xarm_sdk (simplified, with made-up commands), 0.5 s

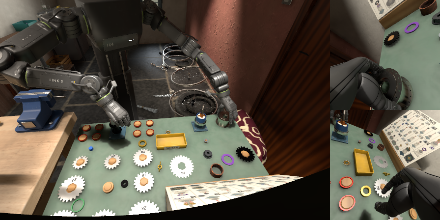R 470 -184 931, -3 12 -99, 97 26 1, 10, tips 13 23 105, 13 55 105, 5 37 62, -9 34 55, -18 33 50. L 662 276 844, 0 0 -100, -100 0 0, 64, tips 13 -1 105, 17 -83 106, 4 -72 105, -11 -74 102, -23 -75 92. Base. Camera 934 -315 1404, -60 45 -66, 60 80 0
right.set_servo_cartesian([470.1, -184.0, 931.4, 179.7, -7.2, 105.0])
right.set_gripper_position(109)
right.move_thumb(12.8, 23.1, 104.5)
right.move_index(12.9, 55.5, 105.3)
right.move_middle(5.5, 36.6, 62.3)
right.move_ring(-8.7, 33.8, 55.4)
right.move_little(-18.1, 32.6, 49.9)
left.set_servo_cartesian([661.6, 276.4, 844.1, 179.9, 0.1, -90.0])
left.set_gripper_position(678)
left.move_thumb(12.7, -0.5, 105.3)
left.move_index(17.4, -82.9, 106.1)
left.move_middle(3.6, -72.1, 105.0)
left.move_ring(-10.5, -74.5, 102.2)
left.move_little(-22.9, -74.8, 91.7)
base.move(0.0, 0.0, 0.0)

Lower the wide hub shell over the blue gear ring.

right.set_servo_cartesian([470.3, -184.2, 931.2, 179.7, -7.2, 105.0])
right.set_gripper_position(112)
right.move_thumb(13.0, 23.0, 104.5)
right.move_index(12.9, 55.9, 105.3)
right.move_middle(5.4, 36.8, 61.8)
right.move_ring(-8.8, 33.8, 54.9)
right.move_little(-17.4, 32.6, 49.3)
left.set_servo_cartesian([662.2, 276.5, 853.5, 179.9, 0.2, -90.0])
left.set_gripper_position(511)
left.move_thumb(14.3, -31.5, 103.2)
left.move_index(17.3, -66.4, 108.1)
left.move_middle(3.5, -59.4, 102.9)
left.move_ring(-10.5, -74.7, 102.2)
left.move_little(-22.6, -75.4, 91.3)
base.move(0.2, 0.1, 0.0)
